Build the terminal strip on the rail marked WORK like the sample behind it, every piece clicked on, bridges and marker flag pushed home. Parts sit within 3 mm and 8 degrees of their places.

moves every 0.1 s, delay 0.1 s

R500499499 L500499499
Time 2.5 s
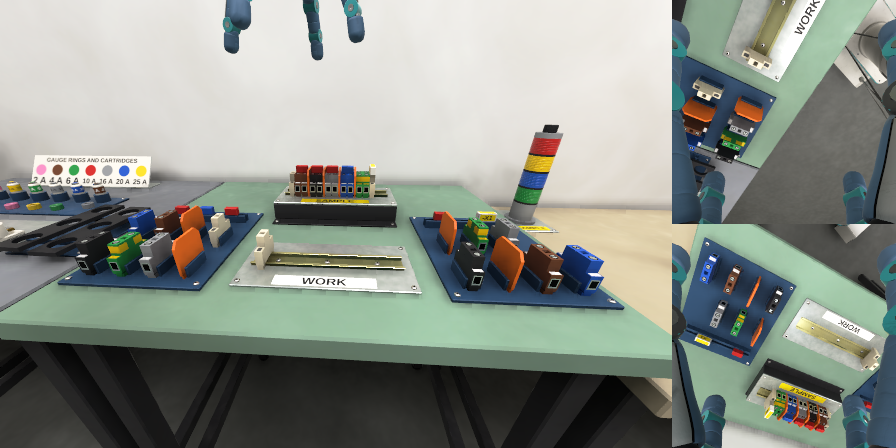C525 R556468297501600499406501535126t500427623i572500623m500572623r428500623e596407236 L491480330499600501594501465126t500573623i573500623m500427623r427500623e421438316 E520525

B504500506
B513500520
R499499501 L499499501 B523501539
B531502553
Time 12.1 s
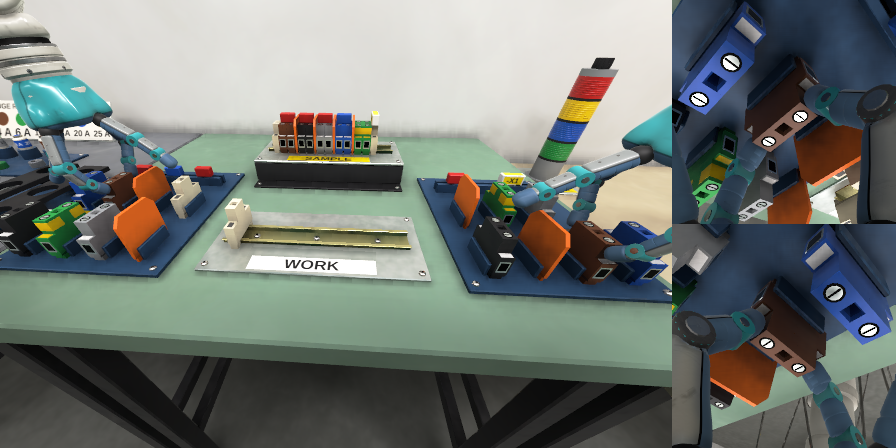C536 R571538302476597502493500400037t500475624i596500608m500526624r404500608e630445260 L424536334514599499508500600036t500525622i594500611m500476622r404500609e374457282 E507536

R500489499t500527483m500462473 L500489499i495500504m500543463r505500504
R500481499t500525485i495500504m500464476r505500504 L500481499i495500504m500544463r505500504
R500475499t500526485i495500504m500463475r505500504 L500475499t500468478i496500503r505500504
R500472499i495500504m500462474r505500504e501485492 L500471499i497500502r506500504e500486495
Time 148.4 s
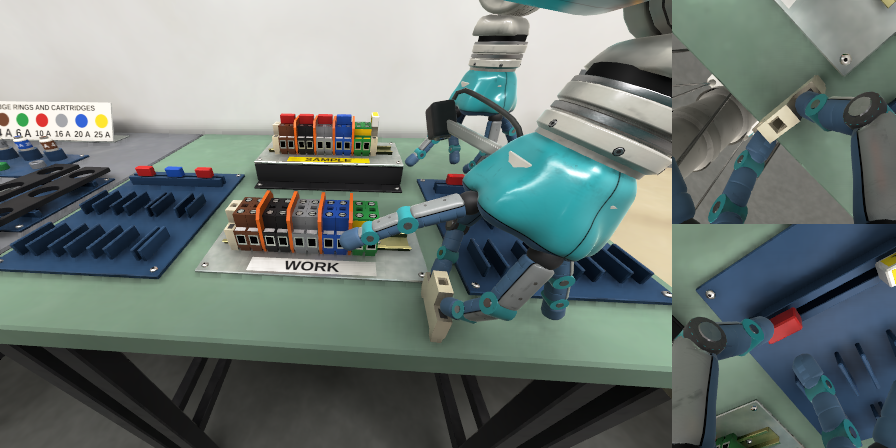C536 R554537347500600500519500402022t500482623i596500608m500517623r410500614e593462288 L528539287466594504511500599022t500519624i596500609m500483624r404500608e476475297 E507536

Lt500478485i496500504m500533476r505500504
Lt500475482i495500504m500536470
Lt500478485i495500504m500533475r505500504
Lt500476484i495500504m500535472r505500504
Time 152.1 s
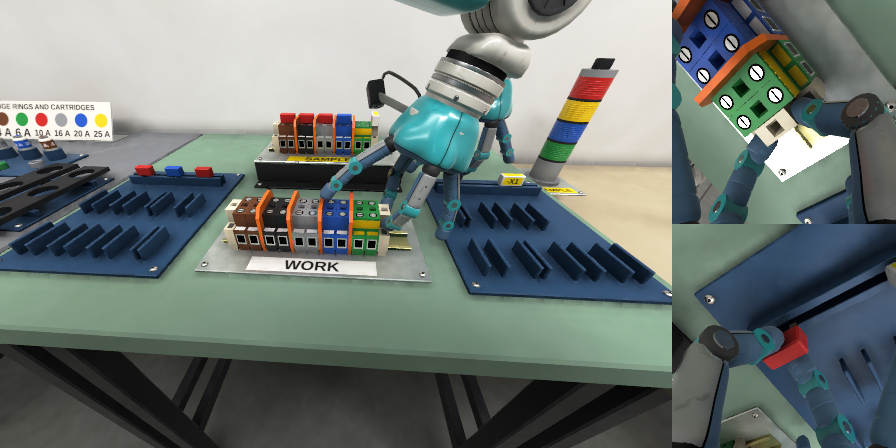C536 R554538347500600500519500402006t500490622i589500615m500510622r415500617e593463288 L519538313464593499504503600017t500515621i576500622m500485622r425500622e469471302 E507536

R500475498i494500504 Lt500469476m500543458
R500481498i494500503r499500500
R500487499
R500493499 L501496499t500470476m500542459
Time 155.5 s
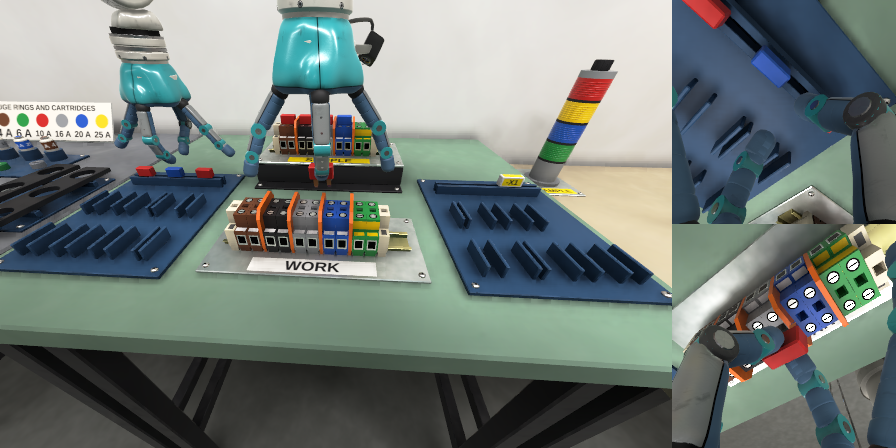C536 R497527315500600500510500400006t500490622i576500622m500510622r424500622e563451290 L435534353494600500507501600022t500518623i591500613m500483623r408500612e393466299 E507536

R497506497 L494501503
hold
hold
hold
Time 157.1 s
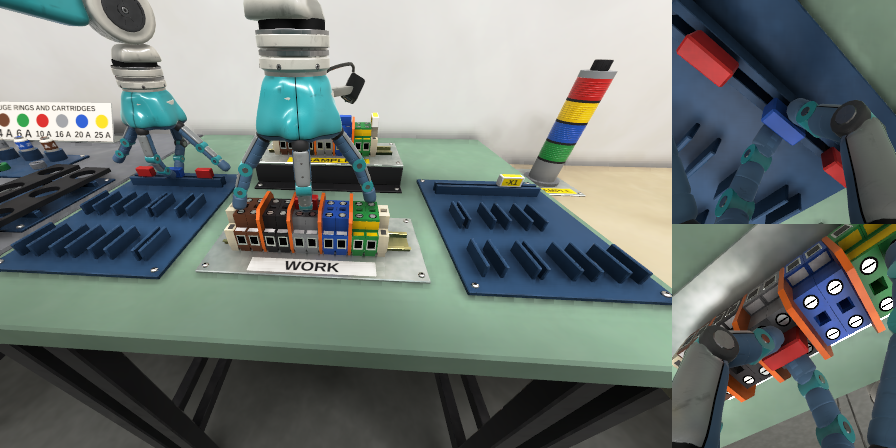C536 R494535314500600500510500401006t500490622i576500622m500510622r424500622e559457290 L431542355495600500508500600009t500512624i596500609m500490624r404500609e393470299 E507536

L500481499t500475481i494500505m500533469r506500505
L500475499i493500505m500532471r507500505
L501474500t500475482i494500504m500532472r506500504
L500476500i495500504r505500504
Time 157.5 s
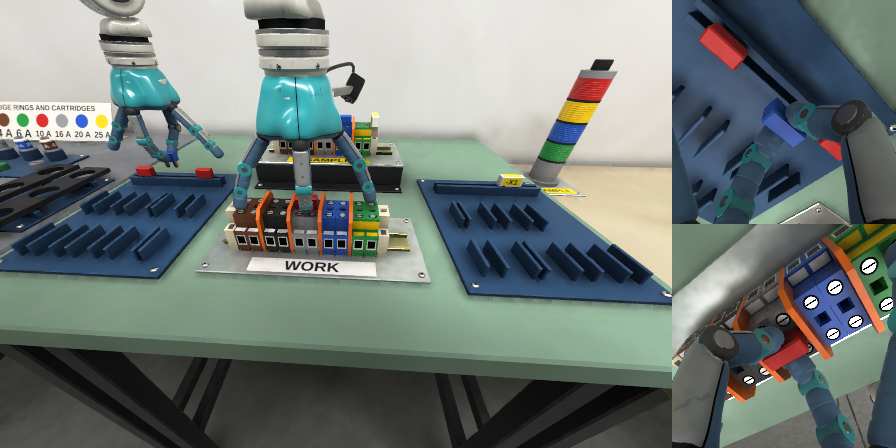C536 R494535314500600500510500401006t500490622i576500622m500510622r425500622e559457290 L431533355495600500507500600005t500511622i590500614m500492622r410500614e392467298 E507536

L500481499t500476483i494500504r506500504
L500487499
hold
L499497500i496500503r504500502
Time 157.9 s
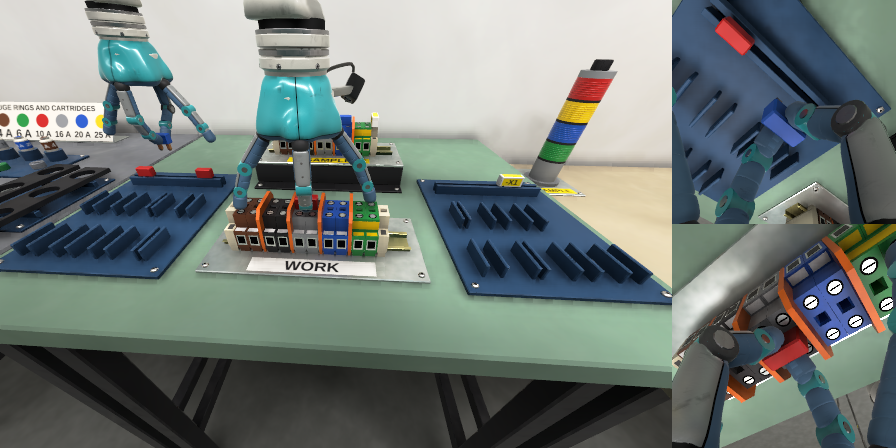C536 R494535314500600500510500401006t500490622i576500622m500510622r425500622e559457290 L431527355495600500507500600005t500510622i584500618m500492622r416500618e391463298 E507536

Li495500502r505500502
L500498499i497500502r505500502
Rt500514492m500482489 Li500500499r505500502
R499498499t500505498m500493497 Li498500501
Rt500499500m500501500 L500499499i499500501
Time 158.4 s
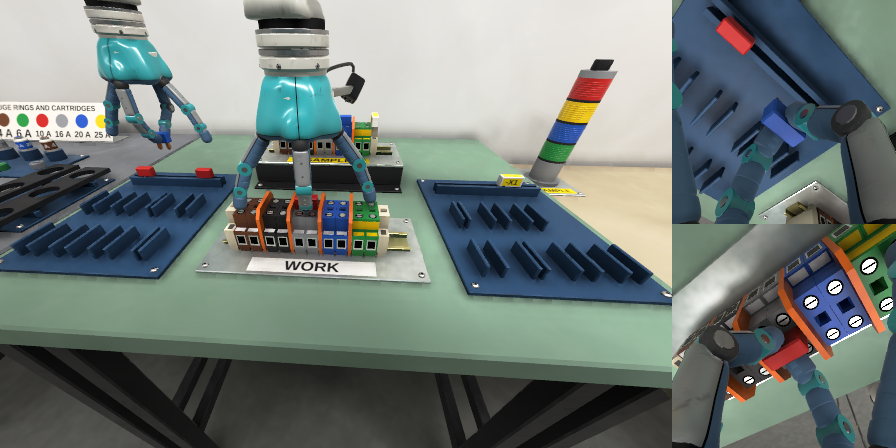C536 R494535314500600500510500401006t500490622i576500622m500510622r425500622e559457290 L431527355494600500507500600005t500510622i580500620m500492622r422500621e391463298 E507536

R499498499t500498500m500502500 L505498496i497500502
R500497499t500497499m500503499 L512496492
R500492499t500496499m500503499 L523494487i501500499r501500501
R504486500m500503500 L532493482
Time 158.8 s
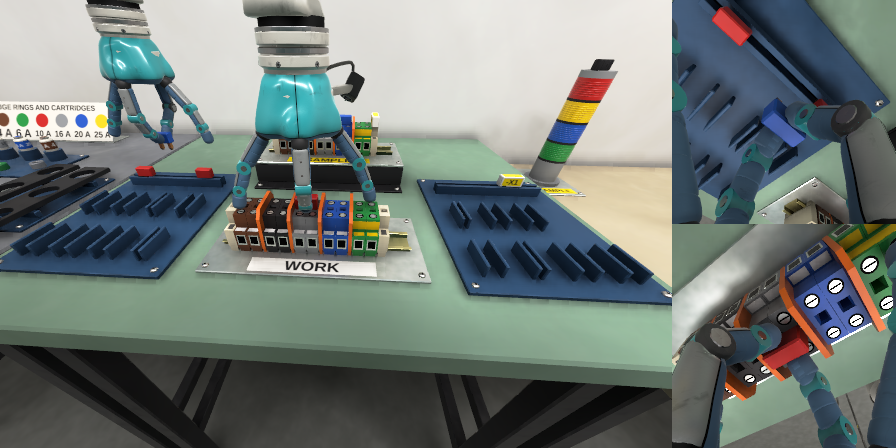C536 R494535314500600500510500401012t500488623i576500622m500513622r425500622e559457290 L434526354494600500507500600005t500510622i578500622m500492622r424500621e392463298 E507536

R519487505500495501500t500497501i508500496r492500496 L538492478t500476482i501500499
R534491512500490502500t500498501i512500493m500503501r488500494 L541492476
R544495516500484503500t500498501i514500492r485500491 L543492475i498500501
R548496518499479503500t500495500i511500493m500506501r487500491 L542493475
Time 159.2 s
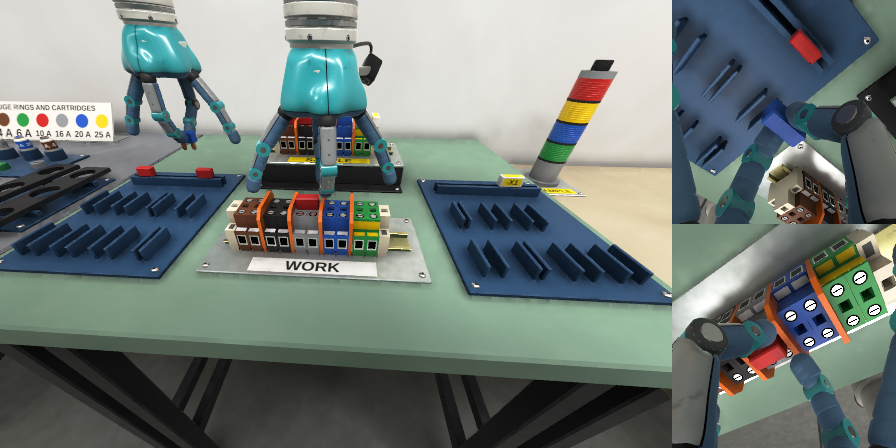C536 R502531317498600500518500402018t500484623i581500619m500515622r419500619e567454291 L449524345494600501507500600005t500510622i579500621m500492622r425500622e396462300 E507536

R549497518499475503500t500487500i509500493m500513501r490500493 L541494475
R549498518498473504500i506500495r493500495 L542495475
R549500518497471504500i503500497 L542495475
R548500518497470504500i503500497 L542496476
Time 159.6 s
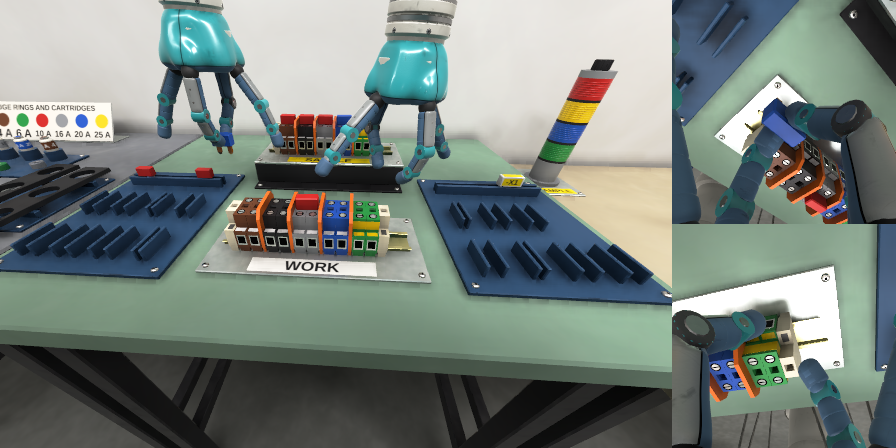C536 R523530325493600496551500414038t500474623i593500612m500525623r405500610e586456290 L468522334494600501507500600005t500510622i577500621m500492622r425500622e405461305 E507536

R547500518497469504500i503500497m500502500 L542497475e532496509
R547501518496469503500i502500498 L542498475e533497508
R547501518496470502500i502500498 L542501476
R547502518496471502500 L540505476
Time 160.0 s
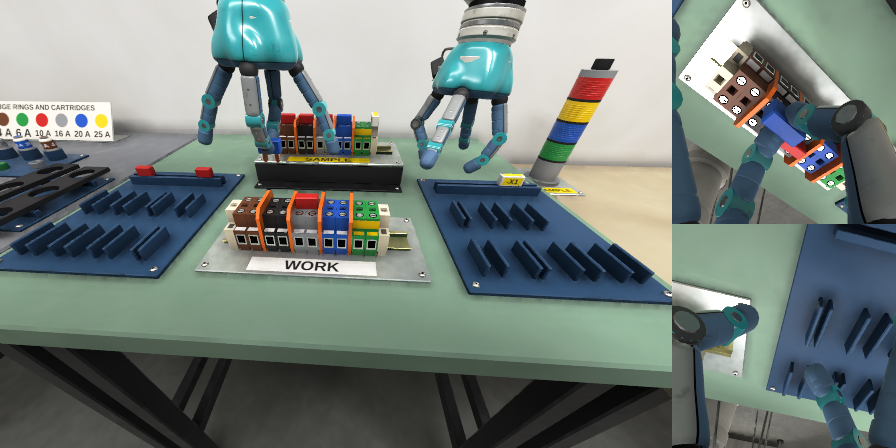C536 R544530333491599487583500445045t500471623i593500612m500529623r404500609e596461287 L486520324494600501508500600005t500510622i577500621m500492622r425500622e419460309 E507536

R547503518496474502500i502500498 L536509479
R546504517497477501500i504500496 L529512482
R542506515497482500500 L518513488
R535508512498488500500 L507511495
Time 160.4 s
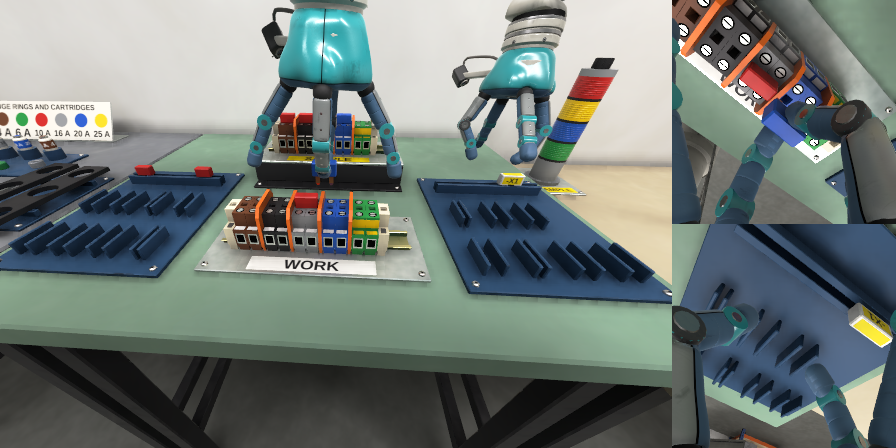C536 R564532341495597478598501481045t500471623i591500613m500529623r404500609e596466287 L502524315494600501508500600005t500510622i577500621m500492622r425500622e433463310 E507536

R524508508 L502506498
R514507504
R506503502
R501500500
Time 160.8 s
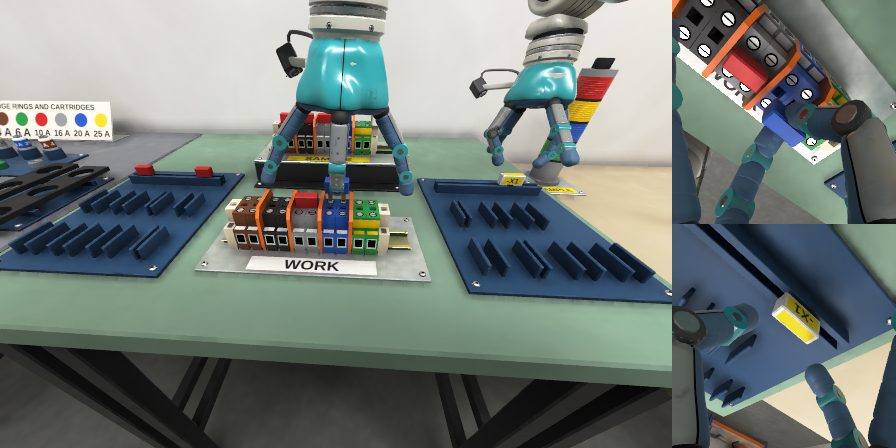C536 R576536345497597476600501491045t500471623i592500612m500529623r404500609e593470288 L504528314495600501507500600005t500510622i577500621m500492622r425500622e435465310 E507536

R499498499500499499500
R500498499
hold
R500499499 L499499499
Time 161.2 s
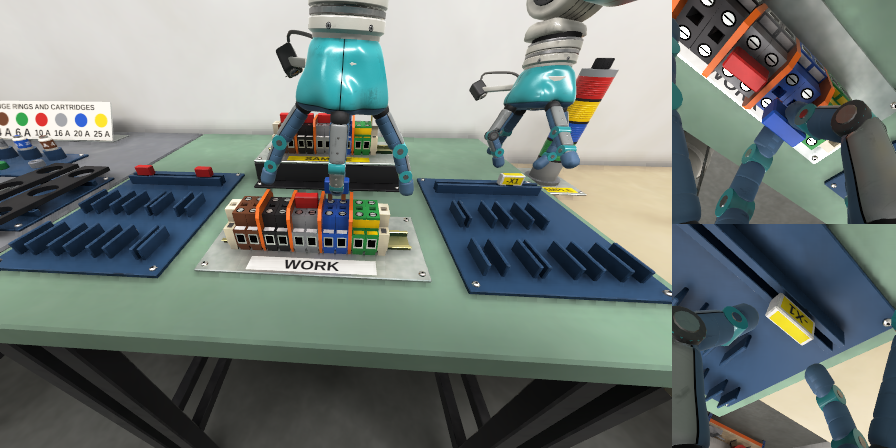C536 R576536346498597475600500492045t500471623i592500612m500529623r404500609e593470289 L504528314495600501507500600005t500510622i577500621m500492622r425500622e435465310 E507536

R499503500 L499502500
R499508500 L500505500501500501500
R499510500 L500506500
R500510500t500504500m500496500 L500505499
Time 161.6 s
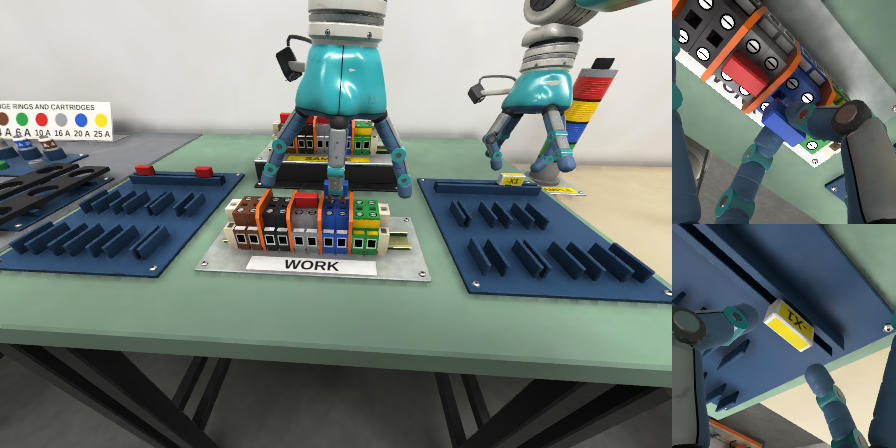C536 R576538346498597476600500492045t500471623i592500612m500529623r404500609e592471289 L504529314494600501507499600005t500510622i577500621m500492622r425500622e436465310 E507536

R500507499t500510500m500495500 L500506499
R499504499t500505500m500495500 L500508499
Rt500505500m500495500 L500508499
Rt500503500m500497500 L500507499
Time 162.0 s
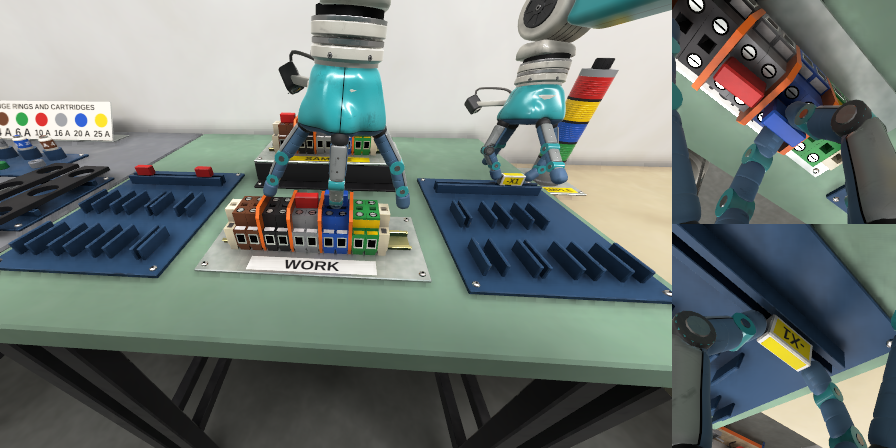C536 R576542346498597476600500492035t500477623i592500612m500526623r404500609e590474289 L504533314494600501508499600005t500510622i577500621m500492622r425500622e436467310 E507536

R500499499t500510496i503500497m500486494r501500501 L499503499
R500499500t500519490i501500499m500473485r503500503 L499500499
R500495500t500525484i498500502m500464476r506500505 L500500500
R500488499i496500503r507500505
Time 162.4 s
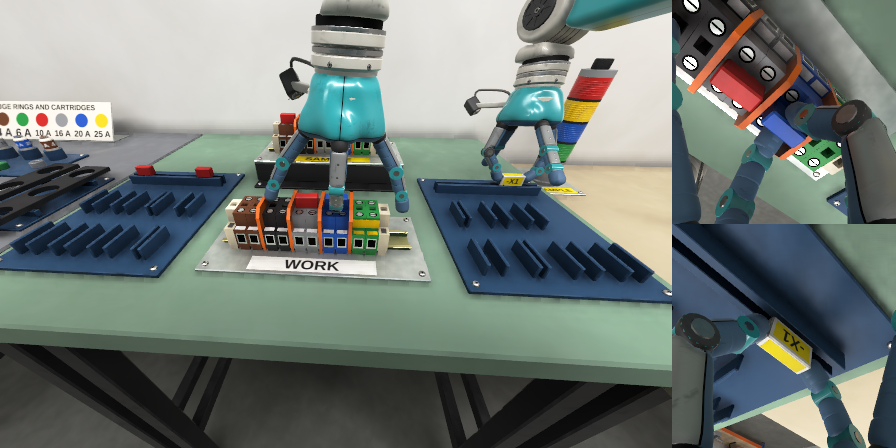C536 R576542346498597476600500492031t500479623i591500613m500523623r405500610e590474289 L504533314494600502508499600005t500510622i577500621m500492622r425500622e436468310 E507536

R500480499t500524485i496500503r506500504
R500475499i496500503r505500504 L500500499
R500475499t500523486i496500502m500464477r506500504
R500476499
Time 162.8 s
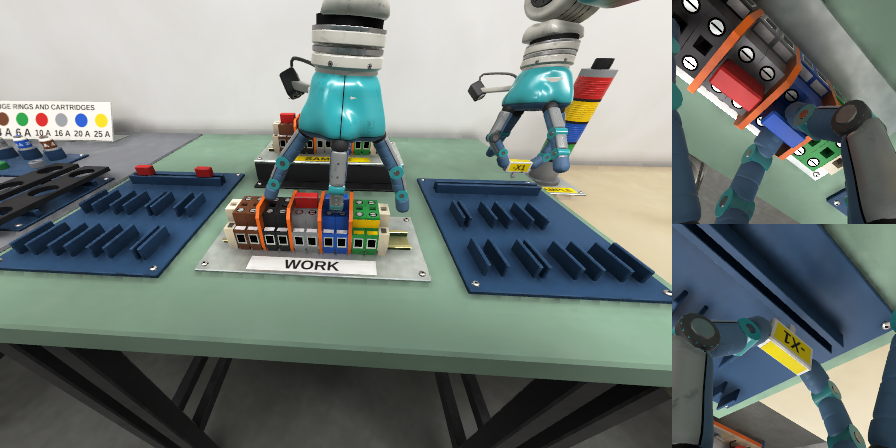C536 R576535346498597476600500492029t500481622i587500616m500523622r412500615e592470289 L504533314494600501508499600005t500510622i577500621m500492622r425500622e436468310 E507536

R500481499
R499487499i495500503r504500502
Ri494500503r504500502
R500497499
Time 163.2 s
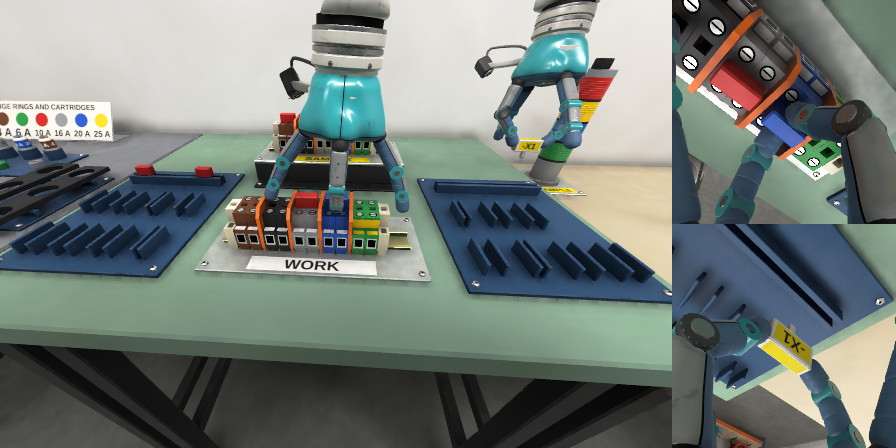C536 R576527346498597476600500492029t500481622i583500618m500523622r418500619e593465289 L504533314494600502508499600005t500510622i577500621m500492622r425500622e436468310 E507536

Rr504500502
Ri497500501r504500502
Lt500481488i499500500m500526481
L499499499t500493497m500510495
L499498499t500501500i501500500m500499500
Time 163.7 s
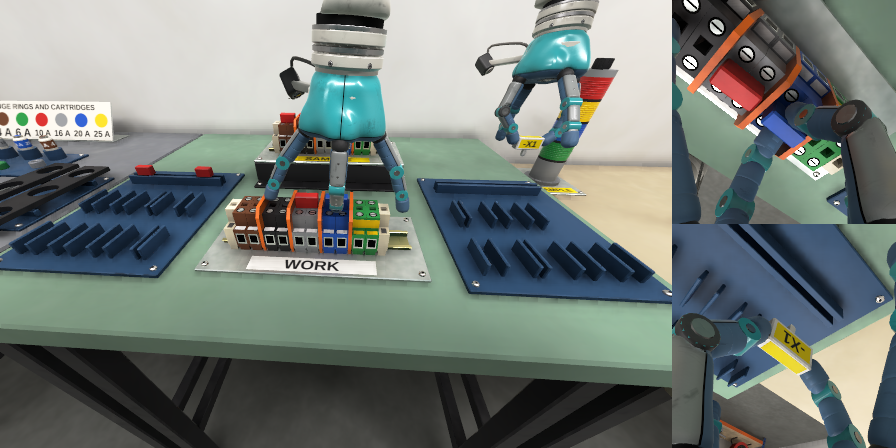C536 R576527346498597476600500492029t500481622i576500621m500523622r423500621e593465289 L504533314494600502508499600005t500510622i577500621m500492622r425500622e436468310 E507536

R495499496500503500500 Lt500502500i501500500m500498500
R487498492500507500500 L500498499t500503499m500497499
R477498487501514500500 L500492499t500504499m500497499
R468497482501522500500e516492494 L498486501t500506500i509500495m500493500r490500495
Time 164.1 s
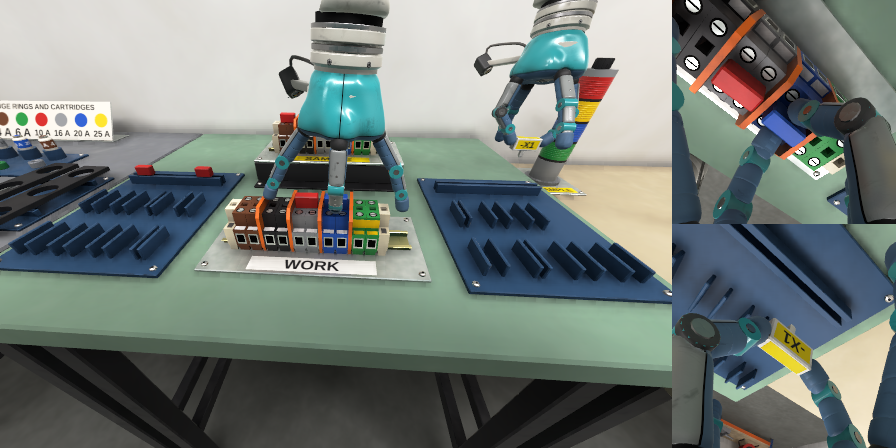C536 R573527344497597476599499487029t500481622i576500621m500523622r424500622e595465288 L504533314494600501508499600011t500513622i578500621m500489623r425500622e436467310 E507536

R462497477500531500500e516490494 L486484509500501498500t500504501i511500494m500494501r485500491
R459497475500538501500e516490494 L473486517500502497500t500501501i510500494r485500490
R458498475499542500500 L463491523499504496500i506500495r488500491
R457497475500544500500 L461494526499505495500i508500493r492500494
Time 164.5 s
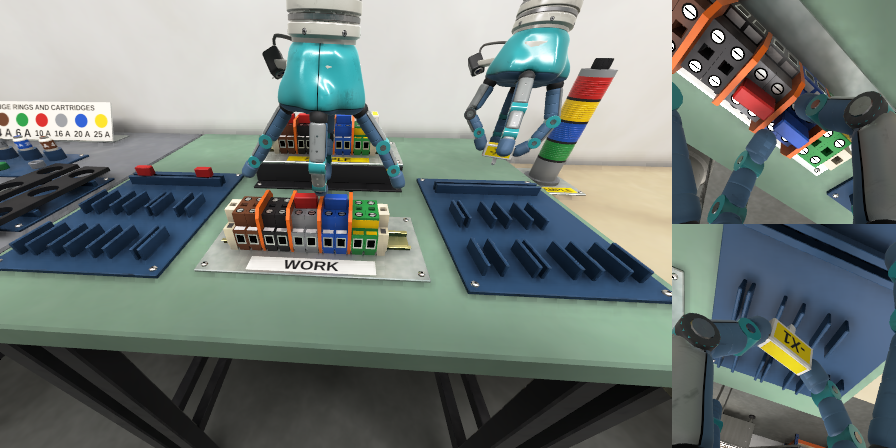C536 R557527336487597480584500446029t500481622i576500621m500523622r424500622e602461285 L498528318496600501509499600022t500518623i587500616m500483623r413500616e429465310 E507536

R457499473500545500500 L459498526499505494500i508500493
R458498473500544501500 L458499527499506493500i509500493r497500498
R457500473499540501500 L458500527499507493500t500501500
R457500474499535501500 L458501527499507493500r499500499
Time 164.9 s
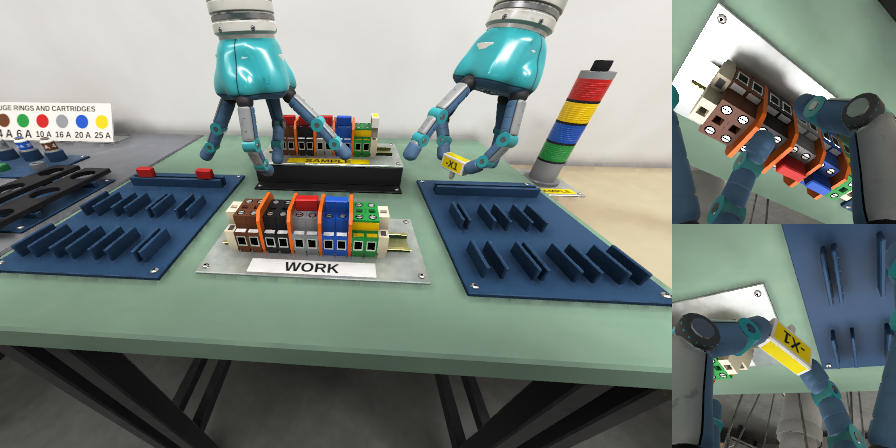C536 R539527325478597492534500406029t500481622i576500621m500523622r424500622e605457283 L481528330505600499517500599021t500517623i592500613m500483623r405500609e410465307 E507536

R461501476499527500500e480486506 L459503527499506493500i502500498
R466502479500518500500e478487506 L459504527499506493500
R475503486500509500500 L459506527498506493500r498500498
R485503492 L460507527498505494500
